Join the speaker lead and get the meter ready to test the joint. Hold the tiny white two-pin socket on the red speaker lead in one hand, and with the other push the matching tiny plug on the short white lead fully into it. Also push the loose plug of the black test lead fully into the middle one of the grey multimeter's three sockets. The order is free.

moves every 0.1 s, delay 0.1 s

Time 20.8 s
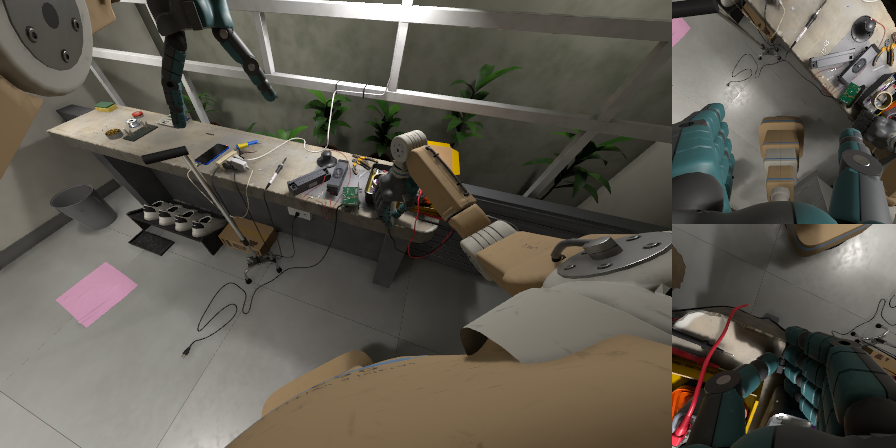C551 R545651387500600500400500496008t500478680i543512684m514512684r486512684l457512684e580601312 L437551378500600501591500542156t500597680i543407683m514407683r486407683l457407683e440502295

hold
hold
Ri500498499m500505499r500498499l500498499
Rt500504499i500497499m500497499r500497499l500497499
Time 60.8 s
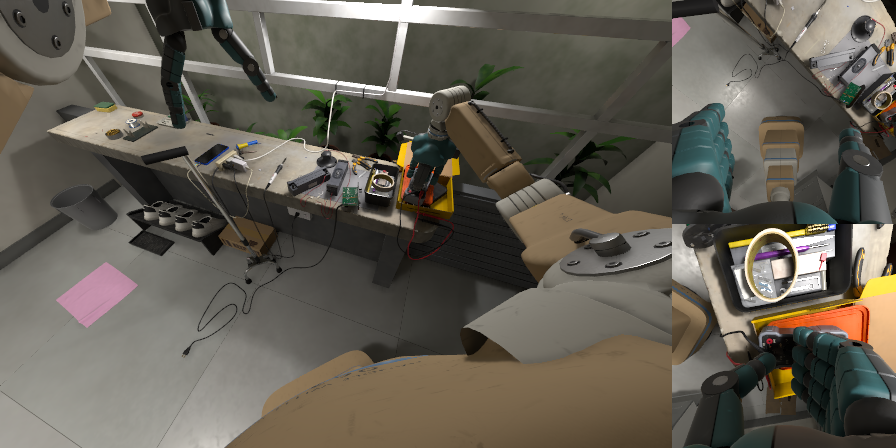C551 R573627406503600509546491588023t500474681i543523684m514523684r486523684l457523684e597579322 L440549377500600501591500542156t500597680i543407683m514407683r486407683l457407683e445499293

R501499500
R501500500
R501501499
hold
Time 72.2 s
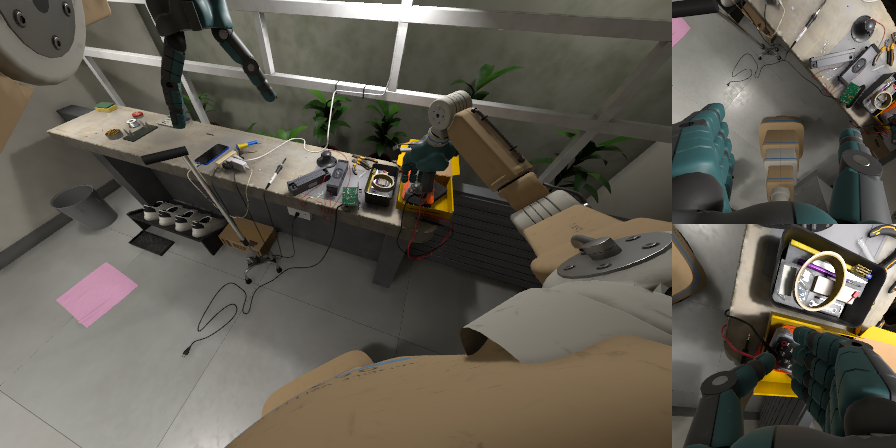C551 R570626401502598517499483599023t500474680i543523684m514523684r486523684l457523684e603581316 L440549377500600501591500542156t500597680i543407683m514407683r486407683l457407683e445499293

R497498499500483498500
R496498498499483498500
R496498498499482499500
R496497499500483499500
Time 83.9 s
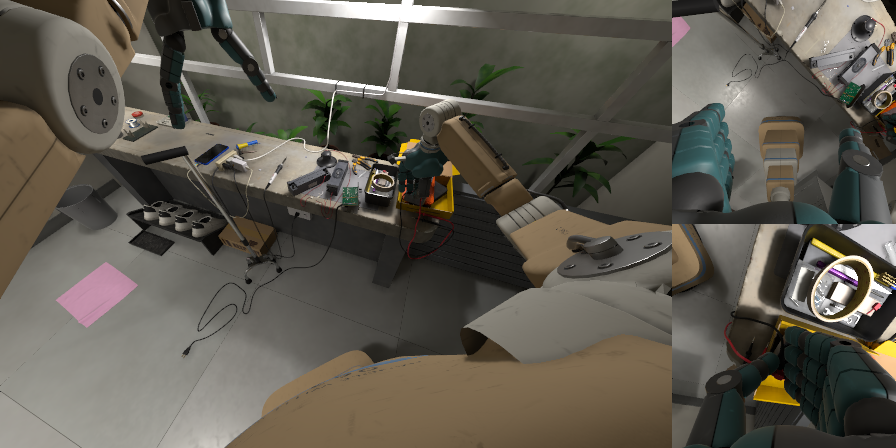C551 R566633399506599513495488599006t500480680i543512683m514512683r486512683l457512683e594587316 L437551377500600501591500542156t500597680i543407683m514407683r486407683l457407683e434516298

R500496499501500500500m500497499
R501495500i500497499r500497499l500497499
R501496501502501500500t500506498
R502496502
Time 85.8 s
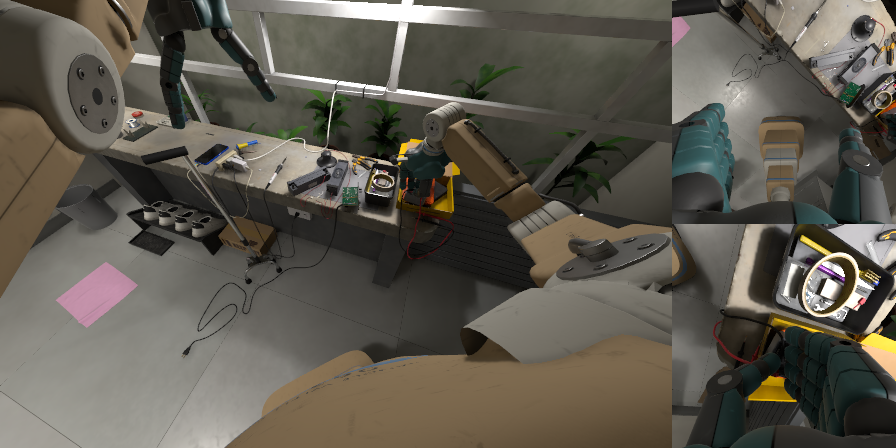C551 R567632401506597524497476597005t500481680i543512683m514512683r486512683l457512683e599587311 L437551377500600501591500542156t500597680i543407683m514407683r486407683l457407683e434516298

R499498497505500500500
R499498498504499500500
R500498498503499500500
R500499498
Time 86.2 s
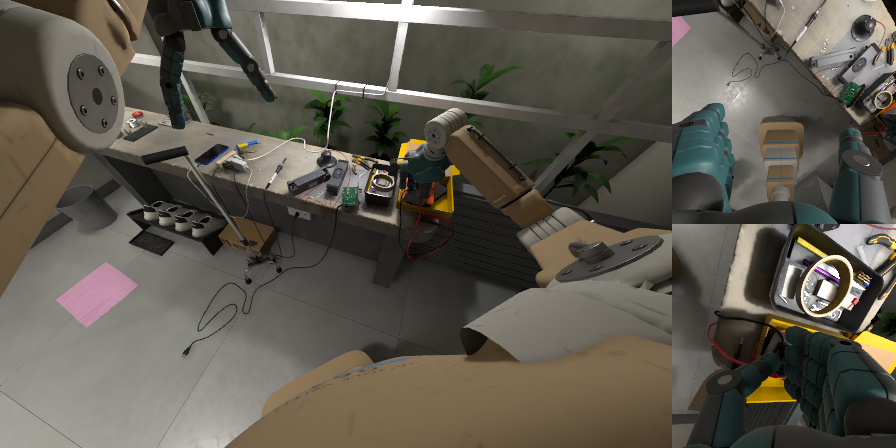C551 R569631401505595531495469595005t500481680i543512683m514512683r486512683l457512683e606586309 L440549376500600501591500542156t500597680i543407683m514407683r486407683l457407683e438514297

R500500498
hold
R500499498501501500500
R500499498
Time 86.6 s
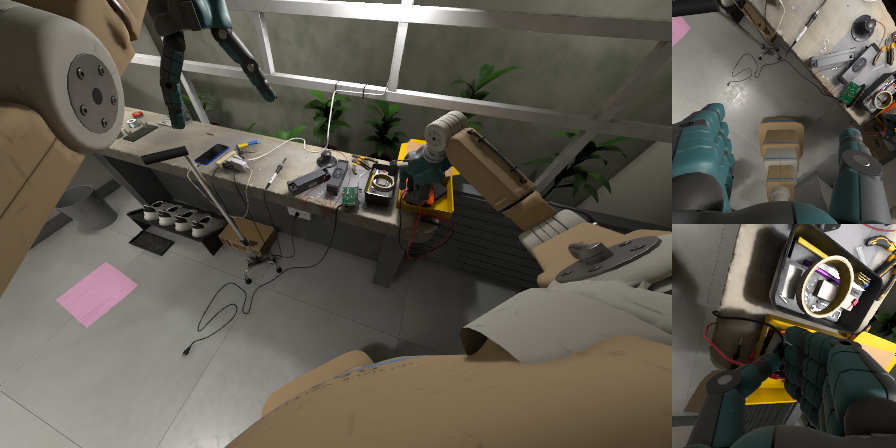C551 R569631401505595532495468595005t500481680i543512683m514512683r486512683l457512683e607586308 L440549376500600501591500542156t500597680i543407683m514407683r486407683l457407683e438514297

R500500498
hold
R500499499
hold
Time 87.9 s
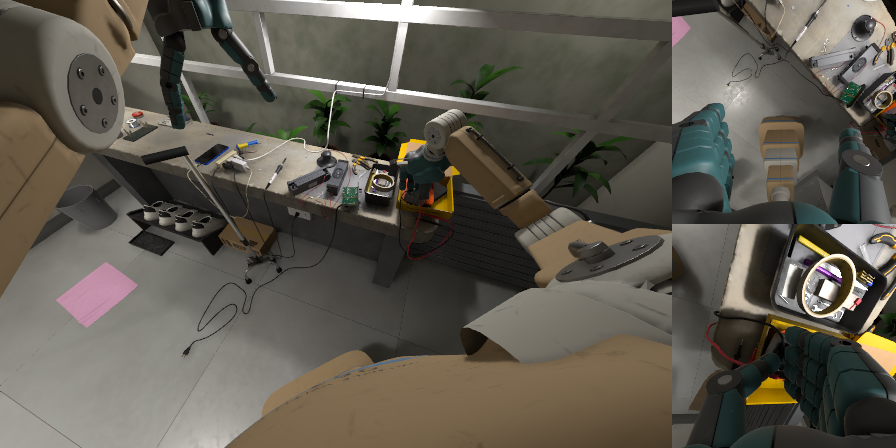C551 R569632401505596529496471596005t500481680i543512683m514512683r486512683l457512683e605586309 L440549376500600501591500542156t500597680i543407683m514407683r486407683l457407683e438514297

R501500499
hold
R500500499
hold
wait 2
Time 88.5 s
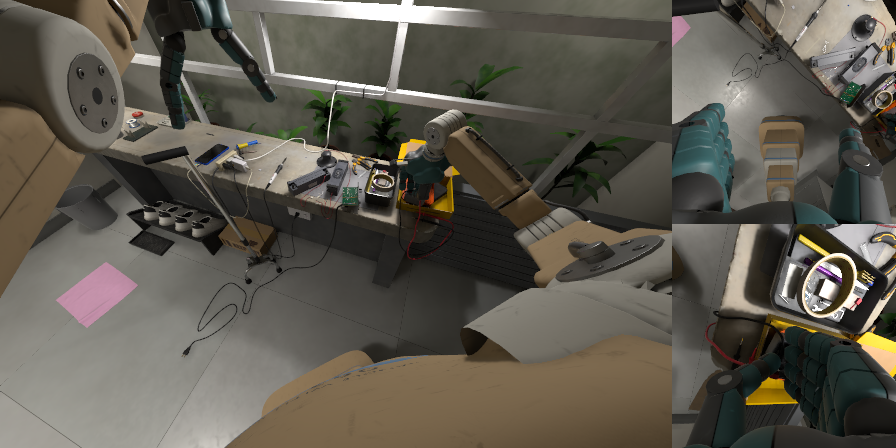C551 R570632401505595529496471596005t500481680i543512683m514512683r486512683l457512683e605586309 L440549376500600501591500542156t500597680i543407683m514407683r486407683l457407683e439514297

hold
R500498498
hold
R500497499
R500495499
hold
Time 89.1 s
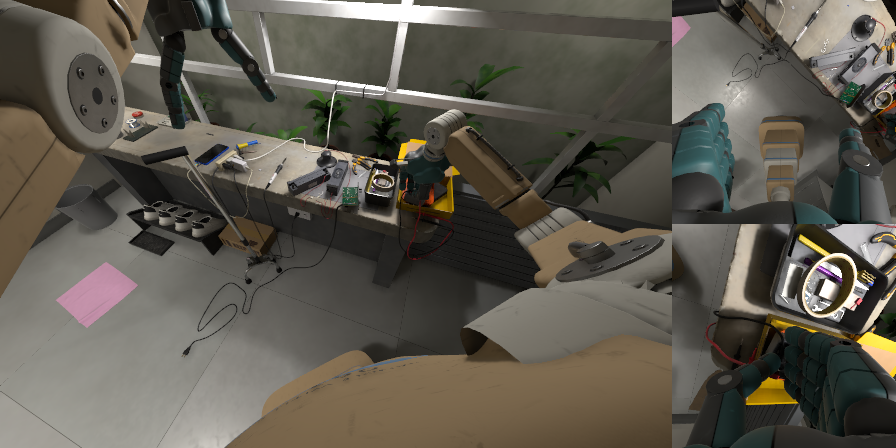C551 R570632401505596529496471596005t500481680i543512683m514512683r486512683l457512683e605586309 L440549376500600501591500542156t500597680i543407683m514407683r486407683l457407683e438514297

R499494498
R500494498
hold
R500496499
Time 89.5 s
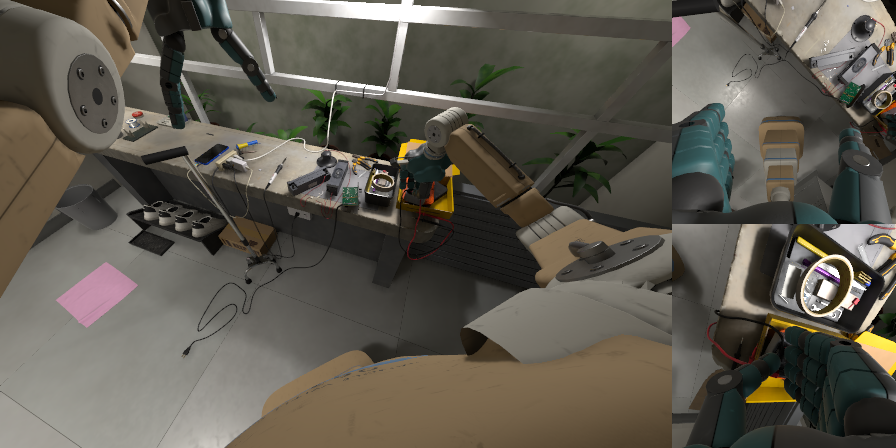C551 R570630401505595529495471596005t500481680i543512683m514512683r486512683l457512683e606586309 L440549376500600501591500542156t500597680i543407683m514407683r486407683l457407683e438514297

hold
hold
R500497498
hold
hold
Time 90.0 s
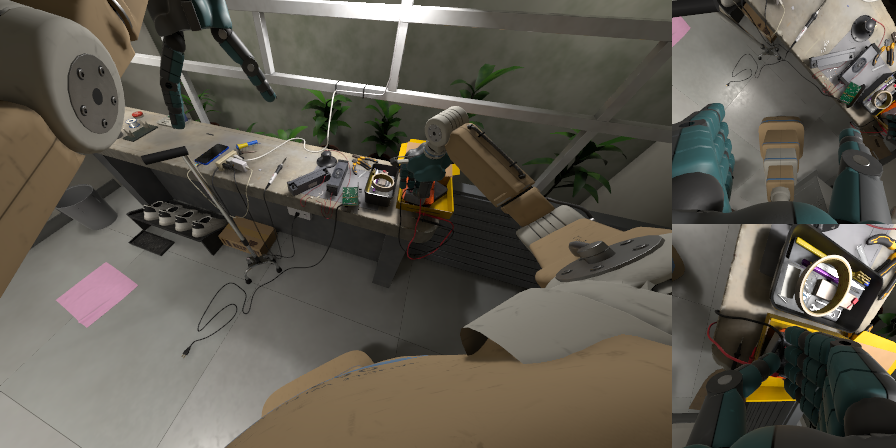C551 R569630401505595529495471596005t500481680i543512683m514512683r486512683l457512683e606585310 L440549376500600501591500542156t500597680i543407683m514407683r486407683l457407683e438514297

hold
hold
Rt500505499r500496499
hold
hold
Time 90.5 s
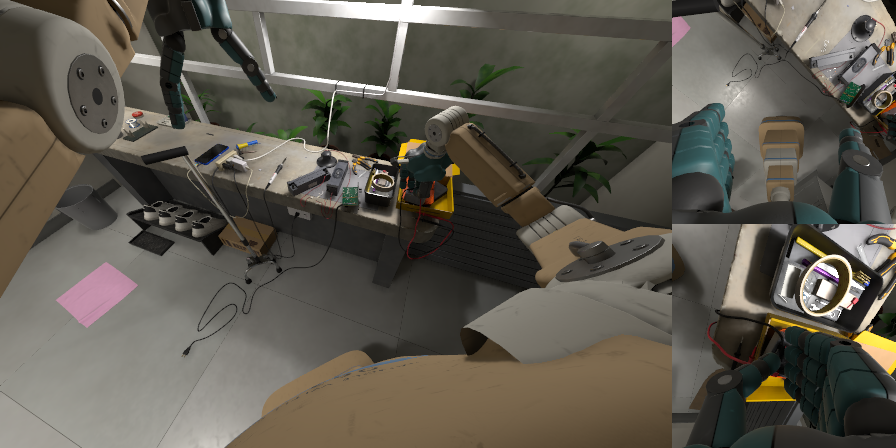C551 R569630401505595529496471596005t500481680i543512683m514512683r486512683l457512683e606585310 L440549376500600501591500542156t500597680i543407683m514407683r486407683l457407683e438514297

hold
R500499499499500500500
R501499499
R501499498499500500500
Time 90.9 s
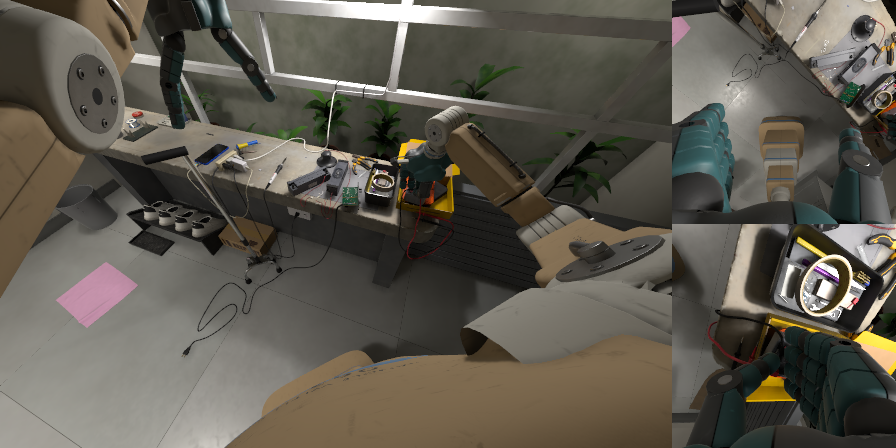C551 R570630401505596529496472596005t500480680i543511683m514511683r486511683l457511683e605585310 L440549376500600501591500542156t500597680i543407683m514407683r486407683l457407683e438514297

R501498498499500500500
R501498499499500500500
R500498499
hold
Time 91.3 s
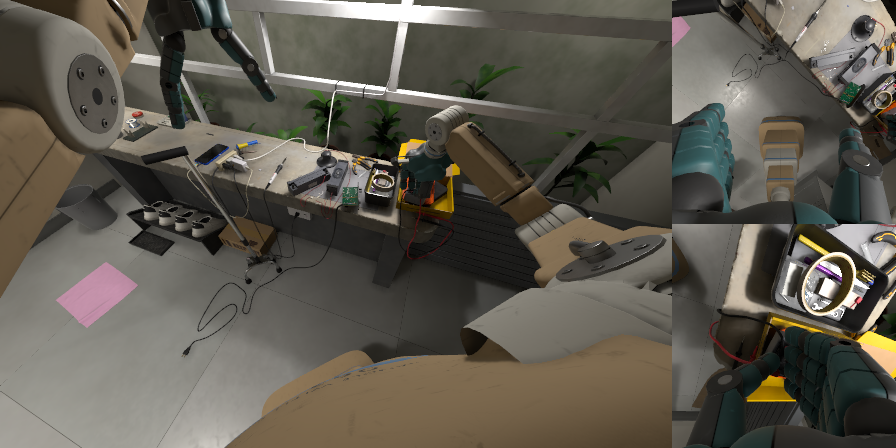C551 R570631401505596527495473596005t500480680i543511683m514511683r486511683l457511683e605585310 L440549376500600501591500542156t500597680i543407683m514407683r486407683l457407683e438514297

Rt500504498i500498499m500498499r500498499l500498499
R500498498t500501500i500499500m500499500r500499500l500499500
R500498497t500499500i500501500m500501500r500501500l500501500
R500497497t500499500i500502500m500502500r500502500l500502500
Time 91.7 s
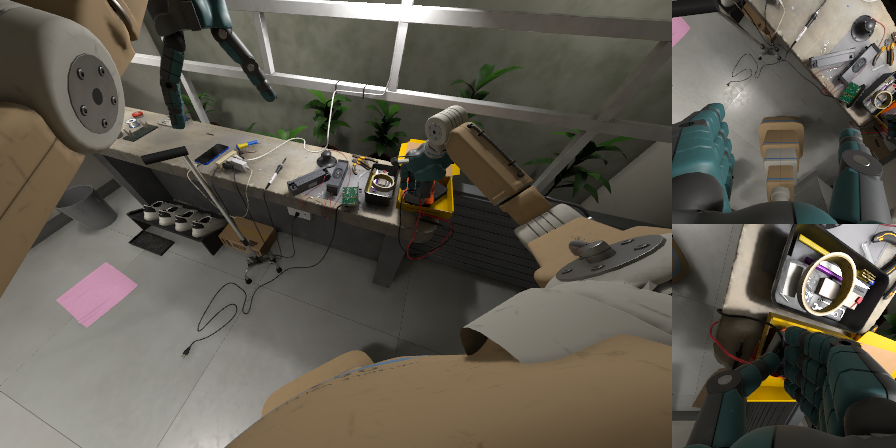C551 R570631401505596527495473596006t500480680i543511683m514511683r486511683l457511683e605585310 L440549376500600501591500542156t500597680i543407683m514407683r486407683l457407683e438514297

R500496497t500498500i500502500m500502500r500502500l500502500
R500496497t500498500i500502500m500502500r500502500l500502500
R500495498t500498500i500502500m500502500r500502500l500502500
R500495498
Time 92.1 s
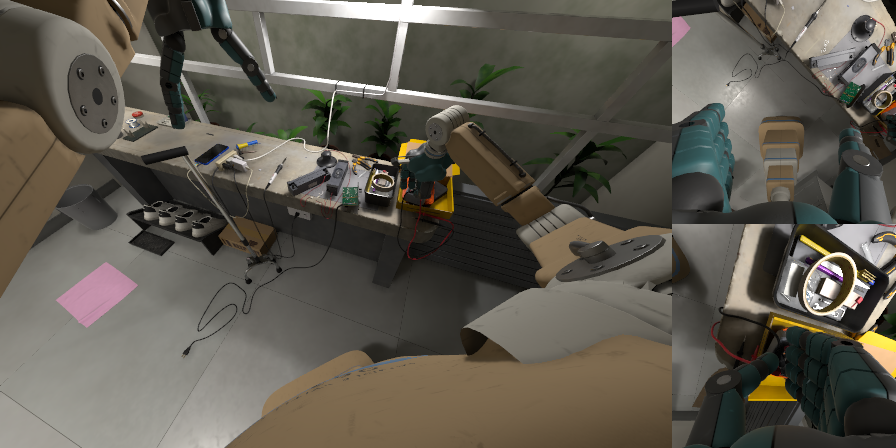C551 R570630400505596527495473596010t500478681i543514684m514514684r486514684l457514684e606585310 L440549376500600501591500542156t500597680i543407683m514407683r486407683l457407683e438514297

R500494499
R500493499499500500500t500501500i500503500m500503500r500503500l500503500
R501491500498499499500t500502500
R502491502498498499500
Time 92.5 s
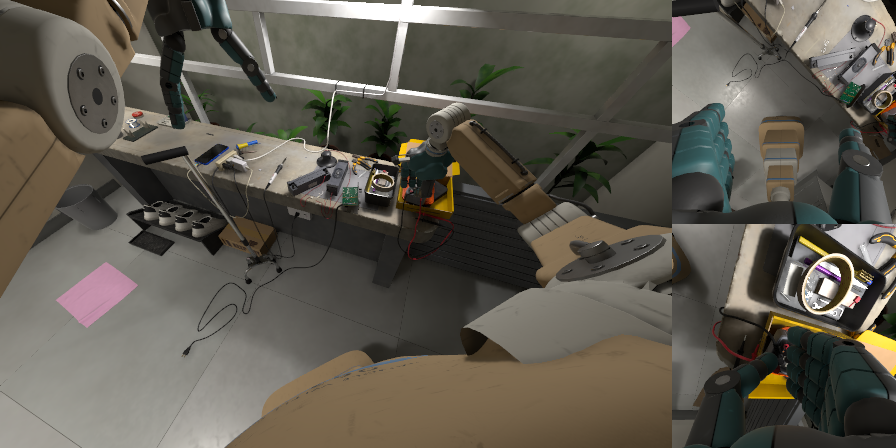C551 R570629400505596526495474596012t500477681i543515684m514515684r486515684l457515684e606584311 L440549376500600501591500542156t500597680i543407683m514407683r486407683l457407683e438514297

R503492503498497500500
R503494502497497500500
R502495501
hold
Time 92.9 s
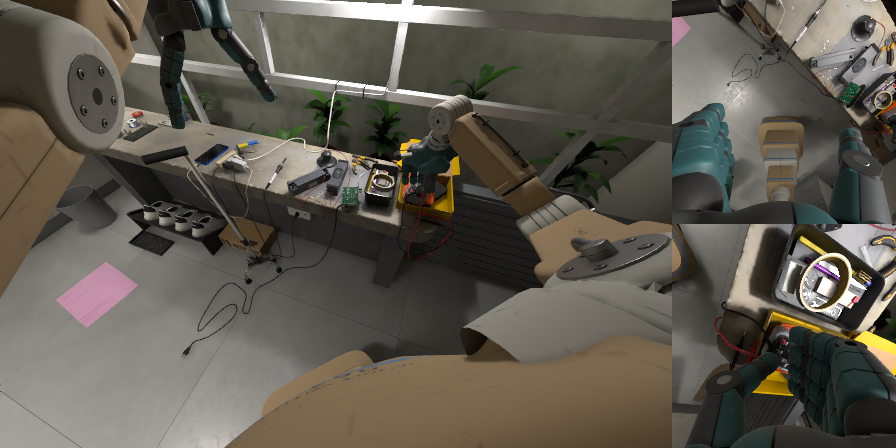C551 R568628401505597523492478597013t500479681i543518684m514518684r486518684l457518684e601583313 L437551377500600501591500542156t500597680i543407683m514407683r486407683l457407683e434516298

hold
hold
R500498498500497499500
R500498498499494499500
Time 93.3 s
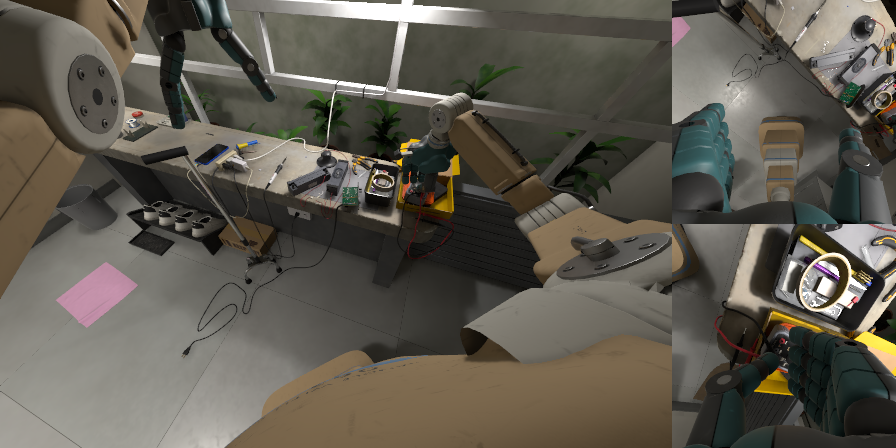C551 R571626402505597522491478597013t500479681i543518684m514518684r486518684l457518684e605582314 L440549376500600501591500542156t500597680i543407683m514407683r486407683l457407683e438514297

R499498498499491499500
R499498498499489499500
R499498498499488499500
R500499498498489499500
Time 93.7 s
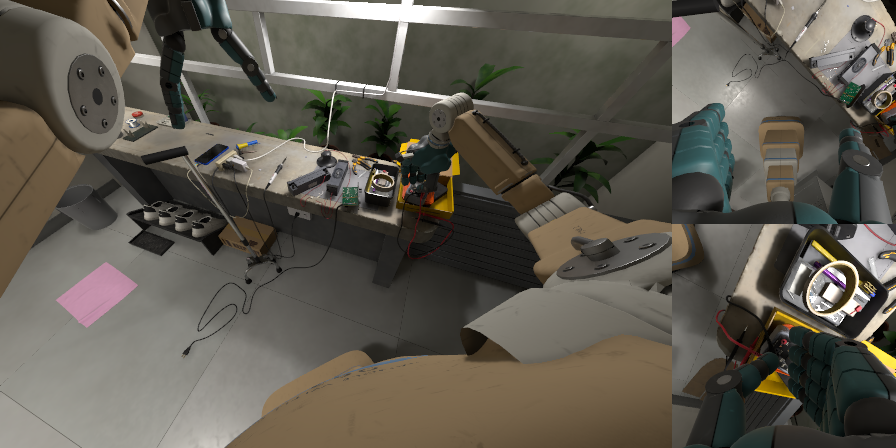C551 R571626402504598521481480596013t500479681i543518684m514518684r486518684l457518684e605581314 L440549376500600501591500542156t500597680i543407683m514407683r486407683l457407683e438514297

R500500498499492499500
R499500498500495499500
R500500498
R500500499
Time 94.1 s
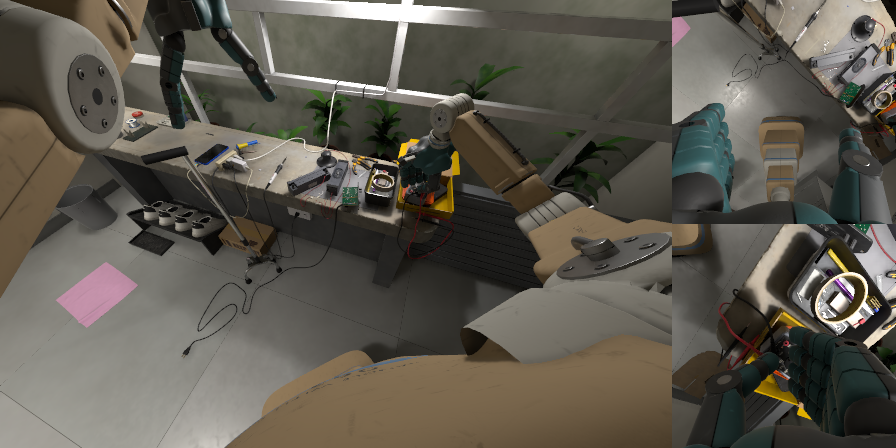C551 R571627401503598520466482592013t500479681i543518684m514518684r486518684l457518684e605581314 L440549376500600501591500542156t500597680i543407683m514407683r486407683l457407683e438514297

R500501499500500500500
R500502500
hold
R500501501
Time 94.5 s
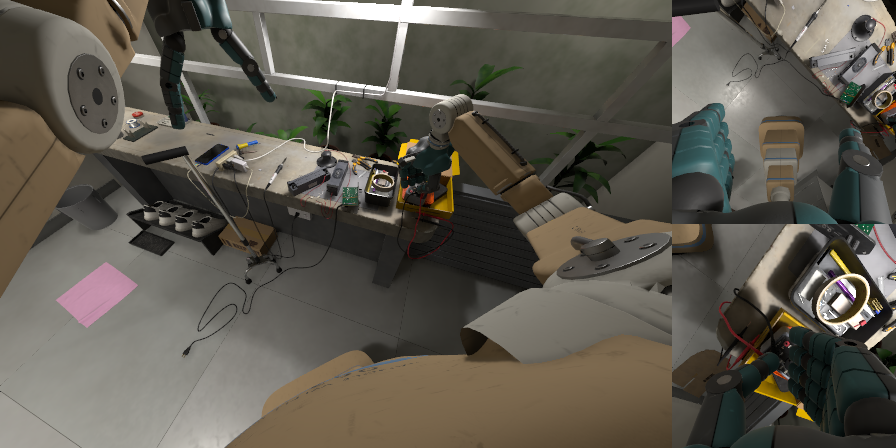C551 R571627402503598520465482592012t500480680i543518684m514518684r486518684l457518684e604582314 L440549376500600501591500542156t500597680i543407683m514407683r486407683l457407683e439514297

R500501502
R500502502
R499502502
R499502502
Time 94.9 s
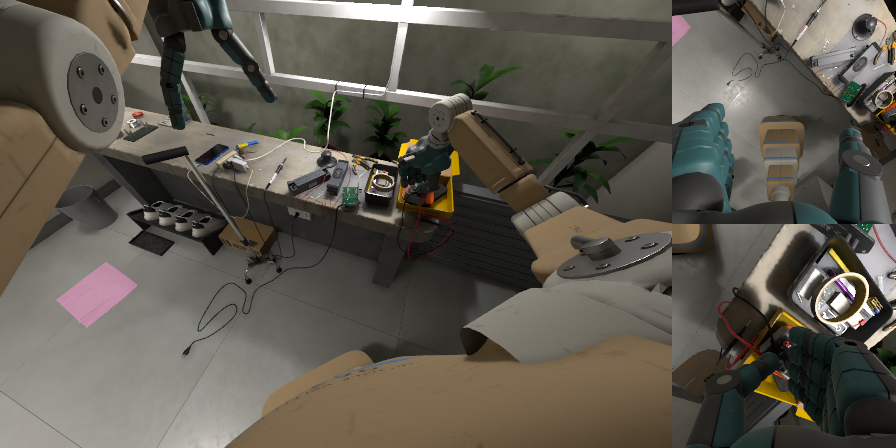C551 R571627403503598519465483592013t500479680i543518684m514518684r486518684l457518684e603582315 L440549376500600500591500542156t500597680i543407683m514407683r486407683l457407683e439514298

hold
hold
Rt500499500
R500499498
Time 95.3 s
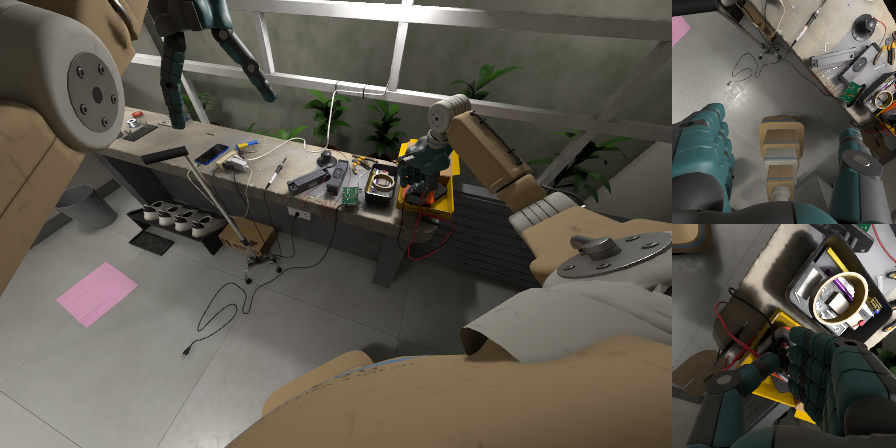C551 R568630403503598520466483593012t500480680i543518684m514518684r486518684l457518684e599584315 L437551377500600501591500542156t500597680i543407683m514407683r486407683l457407683e435516298

hold
hold
hold
R499495498 L500501501504504498500t500496500i500504500m500504500r500504500l500504500
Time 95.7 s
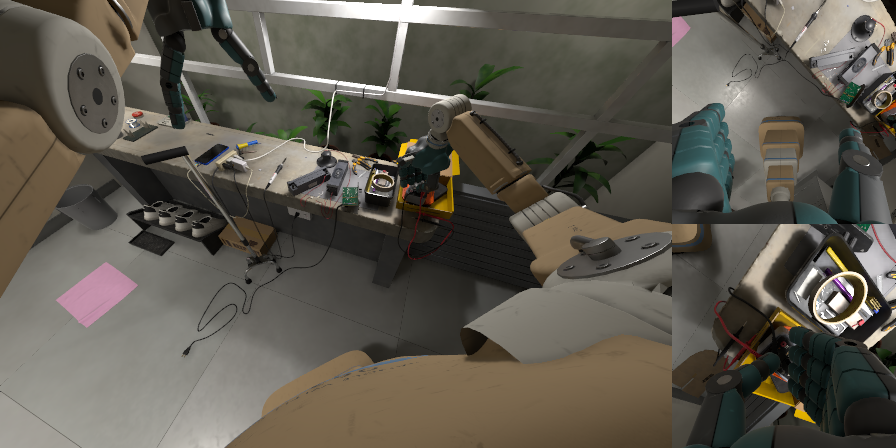C551 R571628403503598520465482592011t500481680i543518684m514518684r486518684l457518684e603582315 L440549376500600501591500542156t500597680i543407683m514407683r486407683l457407683e438514297

R499491497t500497501 L500502509508508497500t500490500i500510500m500510500r500510500l500510500
R499485497t500498501 L499503515511512496500t500488500i500512500m500512500r500512500l500512500
R499480497t500499500 L499502516511514495500t500489500i500511500m500511500r500511500l500511500
R498474498500499501500 L499501514511514496500t500490499i500511500m500511500r500511500l500511500
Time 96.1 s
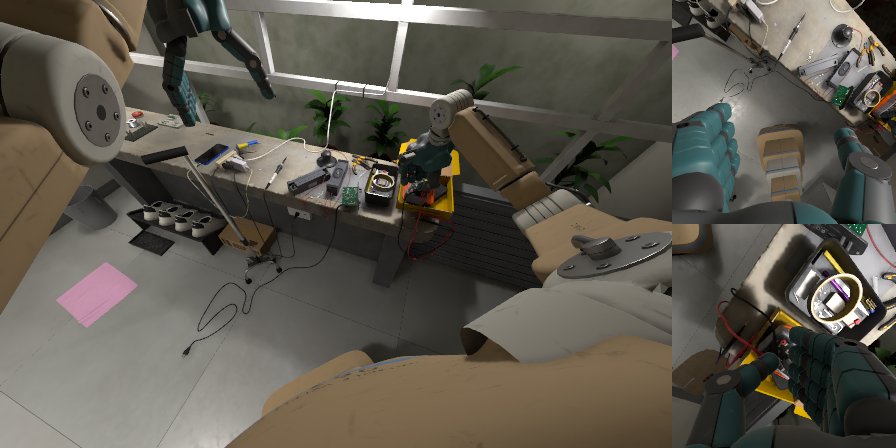C551 R571625403503598520465482592013t500479680i543518684m514518684r486518684l457518684e603581315 L440550381504599510594493532147t500589681i543416684m514416684r486416684l457416684e436518297

R496470498500498501500 L500500511511514496500t500490500i500511500m500511500r500511500l500511500
R495466500501496502500 L499501508510515497500t500490500i500511500m500511500r500511500l500511500
R492464501502495502500 L498502507508515497500t500490500i500511500m500511500r500511500l500511500
R490464501502494503500t500501500 L498502504507514497500t500490500i500511500m500511500r500511500l500511500
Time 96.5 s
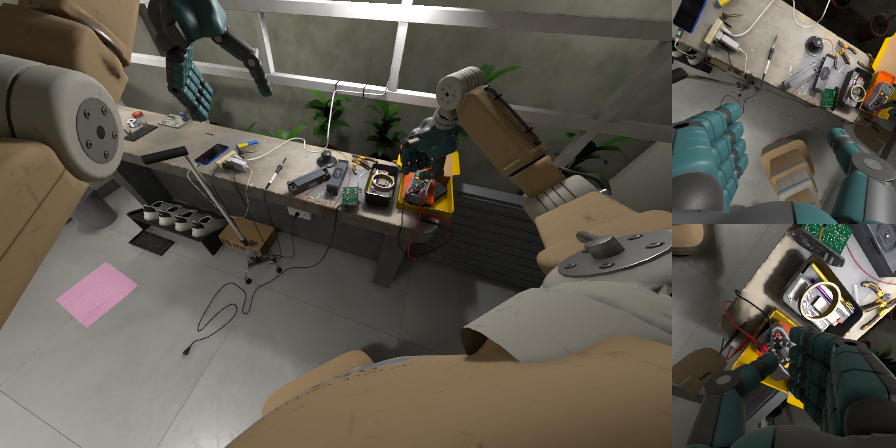C551 R566613403500598521463480591013t500479680i543518684m514518684r486518684l457518684e602576317 L437553390514596523599484504119t500576681i543431684m514431684r486431684l457431684e428525299

R486465501502493503500 L499501502508513498500t500490500i500511500m500511500r500511500l500511500
R480469501503492504500 L498501501508513498500t500490500i500511500m500511500r500511500l500511500
R473474502503492504500 L497501501507514498500t500490500i500511500m500511500r500511500l500511500
R469480502503492504500 L497501500507514499500t500490500i500511500m500511500r500511500l500511500
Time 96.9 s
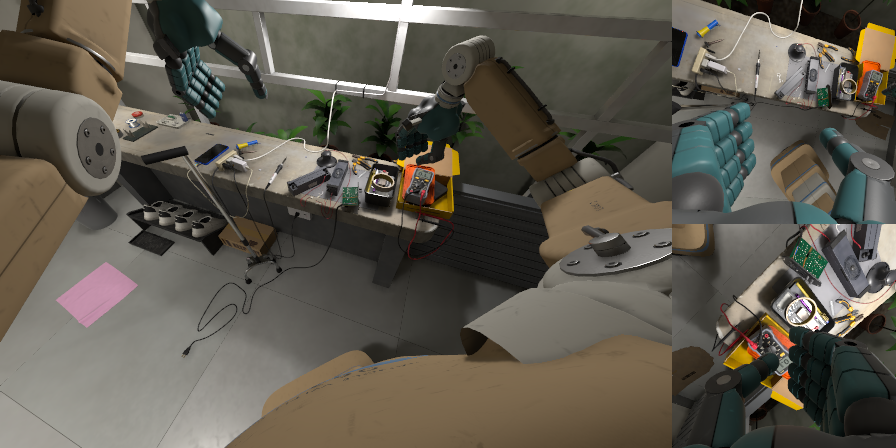C551 R559600404493597525454475585013t500479680i543518684m514518684r486518684l457518684e603569320 L436554393523593529597482482096t500566681i543444684m514444684r486444684l457444684e424530298

R466484502503492504500 L498502499507514499500t500490500i500512500m500512500r500512500l500512500
R464487502503491504500 L498502498507513499500t500490500i500512500m500512500r500512500l500512500
R464487503503491504500 L497501497507513499500t500490500i500505500m500505500r500505500l500505500
R464487502503492505500 L497501496507513500500t500489499i500505499m500505499r500505499l500505499
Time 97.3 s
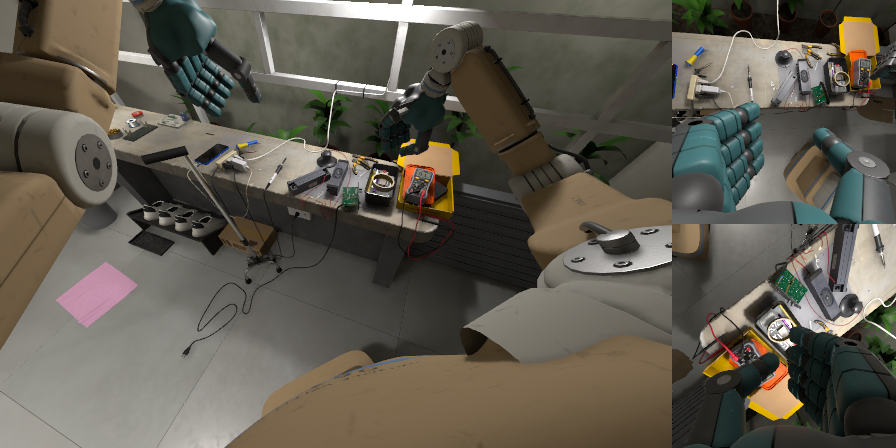C551 R544594406484595527445469577012t500480680i543518684m514518684r486518684l457518684e596571325 L436555394530589533590484461072t500555681i543458684m514458684r486458684l457458684e420534298

R464487502503492505500 L497501497507513500500t500489499
R464487502503491504500 L498501496507513500500t500499500
R465487502503491504500 L497500496508513500500t500494499i500504500m500504500r500504500l500504500
R465488502503492504500 L496501495508513500500t500496500i500500501m500500501r500500501l500500501
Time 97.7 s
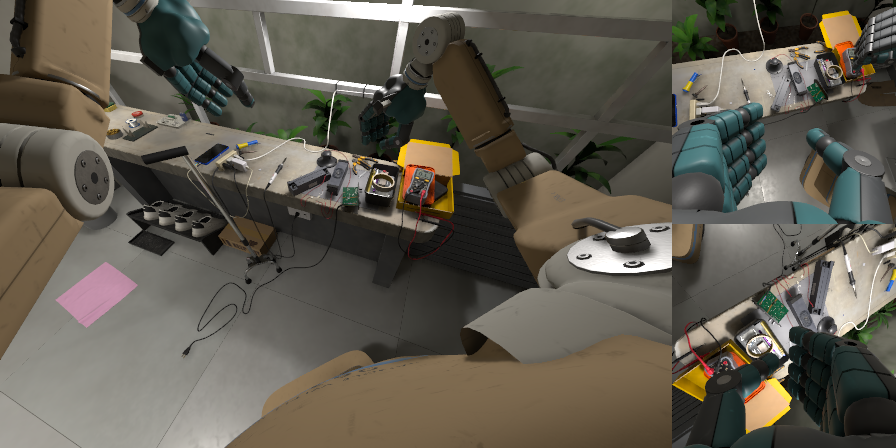C551 R528589407475593528438462568012t500480680i543518684m514518684r486518684l457518684e586573330 L435556394537586536581489442061t500547680i543461683m514461683r486461683l457461683e416538297

R465488502503492504500 L497501495508513500500t500494499i500501500m500501500r500501500l500501500
R464487502503492505500 L497501495508513500500t500488498i500503499m500503499r500503499l500503499
R464487502504492505500 L497501495508513501500t500498500i500499500m500499500r500499500l500499500
R464487503504491504500 L497500494508512501500
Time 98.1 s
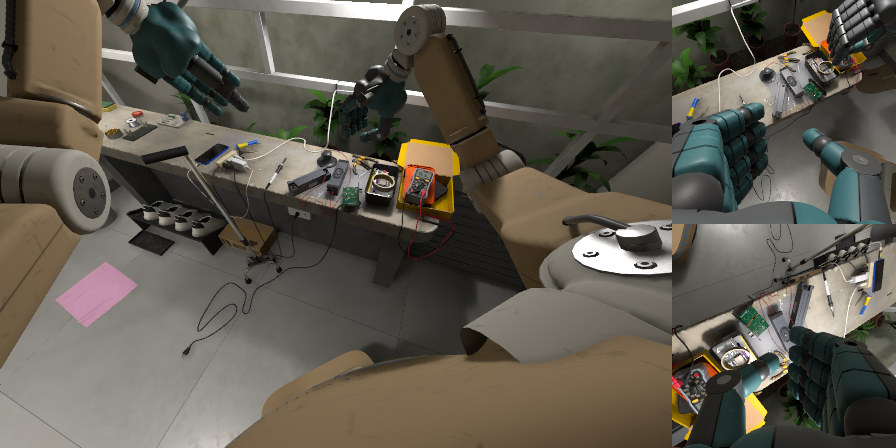C551 R513584409465589528432455559012t500480680i543518684m514518684r486518684l457518684e576574334 L433557393544581538567498426051t500540679i543463683m514463683r486463683l457463683e413543295

R464487503503491504500 L497500494508512501500
R464486502503492505500 L496500494509512501500
R465487502503492505500 L496501494509512501500
R465487502504492504500 L497501493509512501500
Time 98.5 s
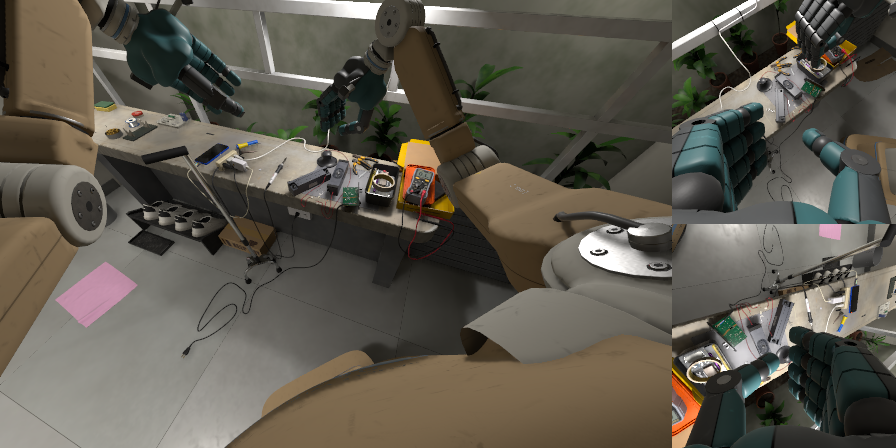C551 R497579411456586527428449547012t500480680i543518684m514518684r486518684l457518684e565573338 L432558391549577540553510416054t500541680i543461684m514461684r486461684l457461684e410547293

R465487502504492504500 L497500493509512501500
R471489502503493504500 L496500492509511501500
R480492501502495503500 L496500492510511501500
R490495499 L497500492510511501500
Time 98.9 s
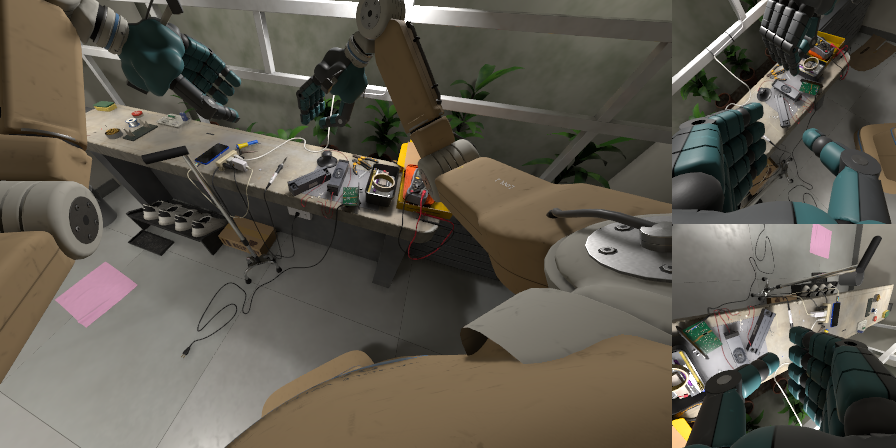C551 R484575413449582525426443537012t500480680i543518684m514518684r486518684l457518684e555572340 L431558389555573541537523410054t500542680i543461684m514461684r486461684l457461684e407552291

L497500492510511502500
L497500492510511502500
L497500492510511502500
L496500491510511502500
